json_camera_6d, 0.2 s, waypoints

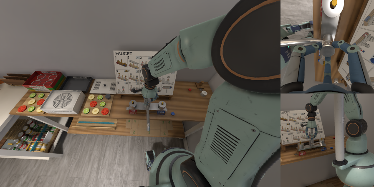R 52 46 638, 0 58 81, 42 -74 53, 32, tips 0 -24 146, 23 10 146, -19 13 146. Base. Camera 689, 0 -57 -82
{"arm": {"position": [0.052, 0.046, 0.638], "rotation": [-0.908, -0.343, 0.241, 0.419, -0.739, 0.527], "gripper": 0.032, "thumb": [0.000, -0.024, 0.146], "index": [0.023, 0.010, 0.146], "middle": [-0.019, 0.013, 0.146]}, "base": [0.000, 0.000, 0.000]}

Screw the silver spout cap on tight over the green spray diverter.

{"arm": {"position": [0.050, 0.044, 0.638], "rotation": [-0.768, -0.521, 0.372, 0.640, -0.627, 0.444], "gripper": 0.017, "thumb": [0.000, -0.004, 0.136], "index": [-0.007, -0.001, 0.130], "middle": [0.003, -0.003, 0.132]}, "base": [0.000, 0.000, 0.000]}
